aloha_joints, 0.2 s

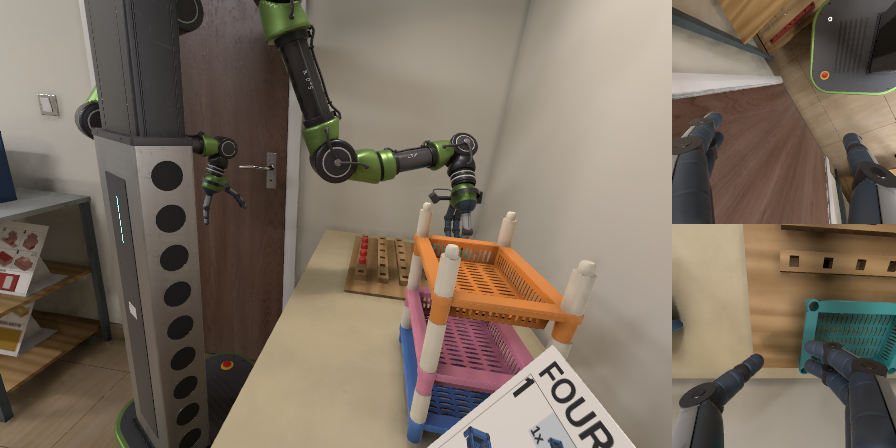R joints 37 16 87 -39 -105 -84, 429 -561 167, 8 -4 -100, 77 64 3, 44, tips 0 -31 145, 12 30 146, -12 30 146. L joints -6 -39 125 0 -109 0, 208 207 92, 29 -3 -96, -95 9 -29, 126, tips 0 75 145, 12 -74 147, -12 -74 147. Torso joints 741. Base. Camera -393 -795 437, 75 59 -31, 64 -76 8
[-0.101, -0.687, 2.184, 0.003, -1.898, 0.003, 1.00, 0.000, 0.075, 0.145, 0.012, -0.074, 0.147, -0.012, -0.074, 0.147, 0.638, 0.274, 1.522, -0.689, -1.836, -1.472, 0.35, 0.000, -0.031, 0.145, 0.012, 0.030, 0.146, -0.012, 0.030, 0.146, 0.741, 0.000, 0.000, 0.000]

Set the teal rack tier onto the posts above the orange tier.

[-0.101, -0.686, 2.183, 0.003, -1.898, 0.003, 1.00, 0.000, 0.075, 0.145, 0.012, -0.074, 0.147, -0.012, -0.074, 0.147, 0.582, 0.398, 1.229, -0.645, -1.785, -1.233, 0.34, 0.000, -0.031, 0.145, 0.012, 0.031, 0.146, -0.012, 0.030, 0.146, 0.741, 0.000, 0.000, 0.000]
